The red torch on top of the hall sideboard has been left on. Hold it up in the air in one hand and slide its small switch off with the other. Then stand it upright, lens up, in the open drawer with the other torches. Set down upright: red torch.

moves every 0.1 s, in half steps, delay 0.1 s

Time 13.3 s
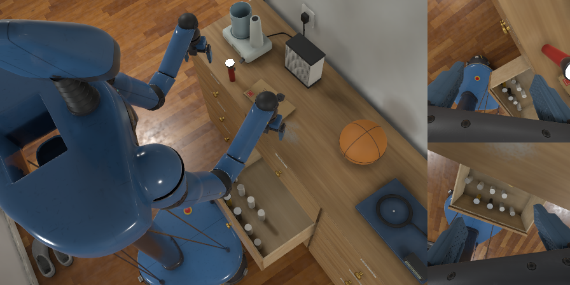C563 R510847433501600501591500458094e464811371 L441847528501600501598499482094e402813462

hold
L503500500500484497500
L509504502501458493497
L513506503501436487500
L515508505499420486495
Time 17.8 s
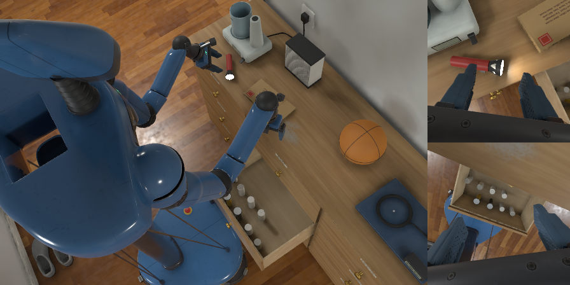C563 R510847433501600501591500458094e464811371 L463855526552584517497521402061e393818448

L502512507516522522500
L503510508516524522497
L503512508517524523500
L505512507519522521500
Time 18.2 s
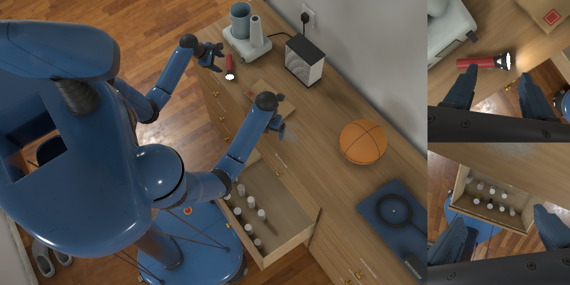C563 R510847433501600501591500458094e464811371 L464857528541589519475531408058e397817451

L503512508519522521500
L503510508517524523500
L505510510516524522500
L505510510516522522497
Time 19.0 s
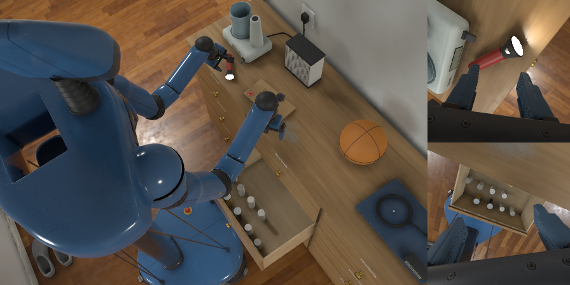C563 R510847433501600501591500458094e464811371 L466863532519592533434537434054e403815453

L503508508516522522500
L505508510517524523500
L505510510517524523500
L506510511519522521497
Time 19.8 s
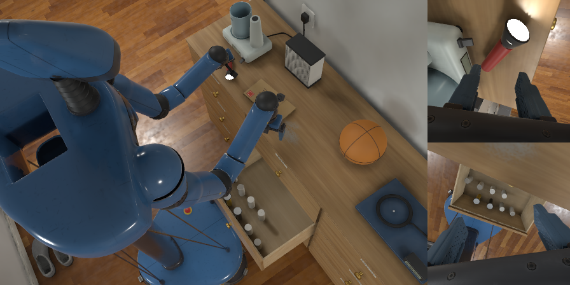C563 R510847433501600501591500458094e464811371 L468867537504585552407522471050e407814453

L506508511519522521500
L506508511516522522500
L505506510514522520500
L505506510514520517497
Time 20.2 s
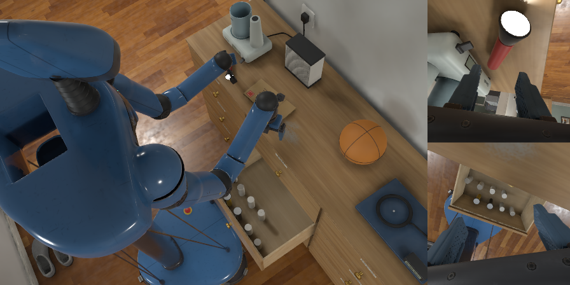C563 R510847433501600501591500458094e464811371 L470869540500578562401508490050e409814452

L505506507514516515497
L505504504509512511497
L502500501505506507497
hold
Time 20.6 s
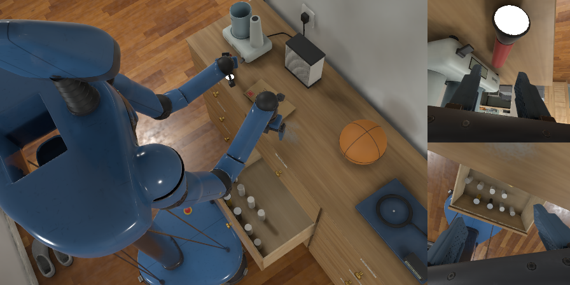C563 R510847433501600501591500458094e464811371 L471870541500574568400500499047e409814452

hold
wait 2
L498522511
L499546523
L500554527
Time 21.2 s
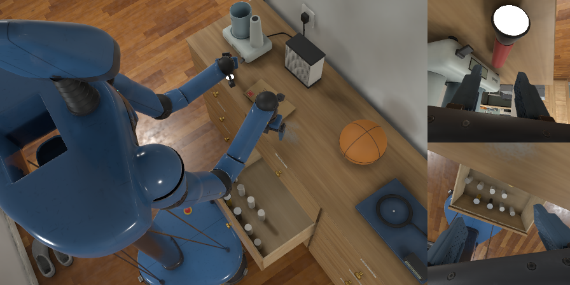C563 R510847433501600501591500458094e464811371 L470873542499574568400500499047e411813454

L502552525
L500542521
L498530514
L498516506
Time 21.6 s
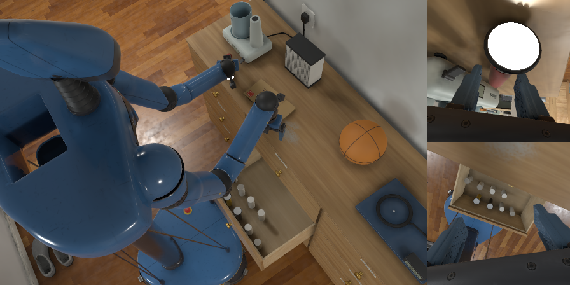C563 R510847433501600501591500458094e464811371 L471883548499574568400500499047e416809460

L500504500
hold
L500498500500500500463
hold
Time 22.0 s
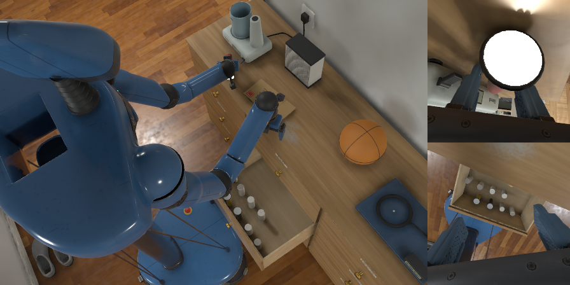C563 R510847433501600501591500458094e464811371 L471885548499574568400500499047e416809460

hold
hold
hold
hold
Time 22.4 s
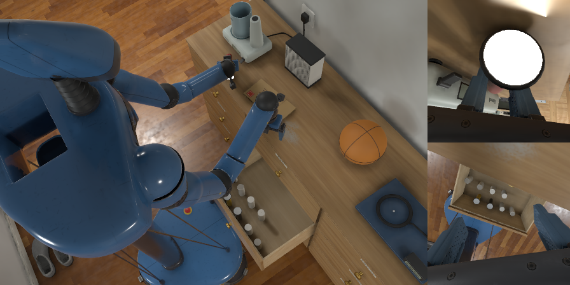C563 R510847433501600501591500458094e464811371 L471885548499574568400500499029e416809460

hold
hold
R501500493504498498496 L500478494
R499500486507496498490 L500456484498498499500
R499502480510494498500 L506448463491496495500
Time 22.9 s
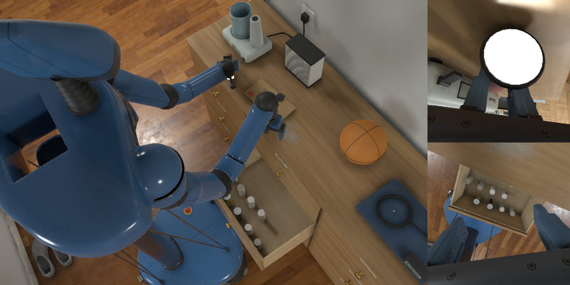C563 R510847432501600503591500459094e463813369 L471882547499574567400500499028e414811457

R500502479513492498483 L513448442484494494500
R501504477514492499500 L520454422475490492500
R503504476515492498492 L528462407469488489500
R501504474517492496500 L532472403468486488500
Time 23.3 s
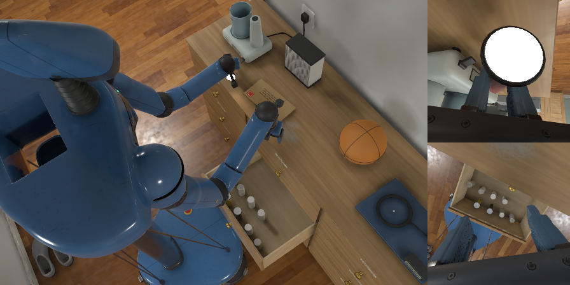C563 R510848428502599513593502464071e459815361 L474871533500583556400505493027e411814451

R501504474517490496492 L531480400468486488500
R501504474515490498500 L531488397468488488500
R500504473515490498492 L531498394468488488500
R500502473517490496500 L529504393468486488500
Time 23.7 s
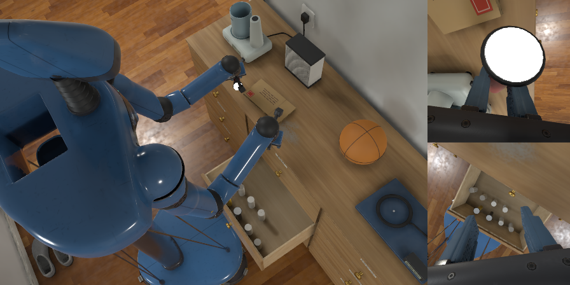C563 R510849422503597525596504472055e454818353 L481867511504593536402511481027e410814448

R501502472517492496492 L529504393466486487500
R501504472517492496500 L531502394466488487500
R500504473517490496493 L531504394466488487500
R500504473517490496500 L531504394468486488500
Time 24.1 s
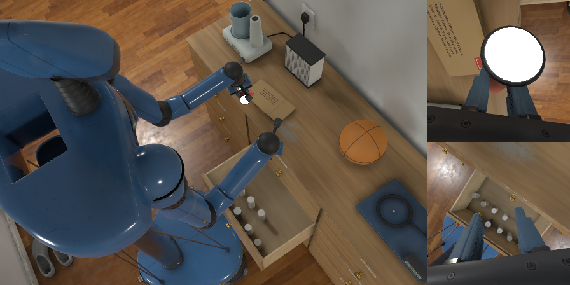C563 R510850416504592538598504479039e448819345 L487868488511598513406515469027e409815444

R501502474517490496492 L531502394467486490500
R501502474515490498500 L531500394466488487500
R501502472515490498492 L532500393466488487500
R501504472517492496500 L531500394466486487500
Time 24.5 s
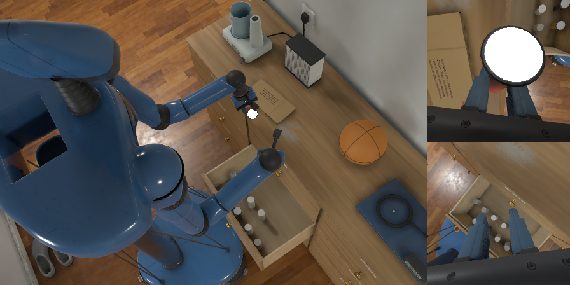C563 R511850410503587549599504488024e442820341 L494869465520598491411514457027e408816441

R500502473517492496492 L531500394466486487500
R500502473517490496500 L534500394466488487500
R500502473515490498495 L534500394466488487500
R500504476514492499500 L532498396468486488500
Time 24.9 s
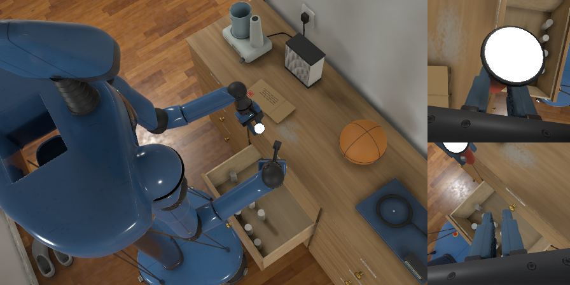C563 R511851404501580560600502495008e437820339 L501868442530591470417510446027e406817437

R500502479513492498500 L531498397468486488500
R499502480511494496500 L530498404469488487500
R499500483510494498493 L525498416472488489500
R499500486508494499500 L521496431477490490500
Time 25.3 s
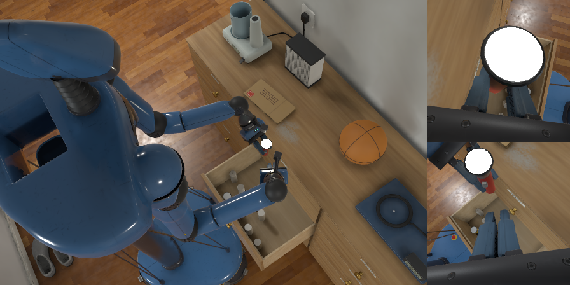C563 R510852400499574568600501501001e435819339 L508868420541579455423504437027e404817435

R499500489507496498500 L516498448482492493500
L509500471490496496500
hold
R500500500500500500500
